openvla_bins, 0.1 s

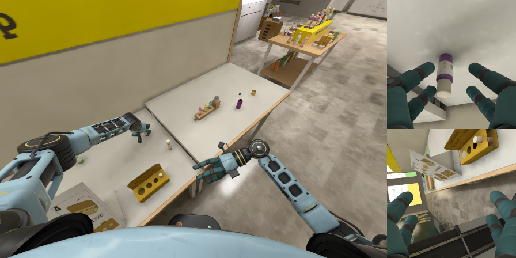R 39 177 500, -87 47 15, 39 46 80, 99, tips 19 -58 131, 19 58 131, -19 58 131, -19 -58 131. L -328 18 835, -11 24 96, -96 22 -17, 43, tips 18 30 131, 19 -30 131, -19 -30 131, -19 30 131. Base. Camera 1541, 0 -61 -79

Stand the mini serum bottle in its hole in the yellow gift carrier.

128 128 128 128 128 128 228 128 128 128 128 128 128 128 128 128 128 128 128 129 125 124 128 128 128 98 128 128 128 128 128 128 128 128 128 128 128 128 128 128 128
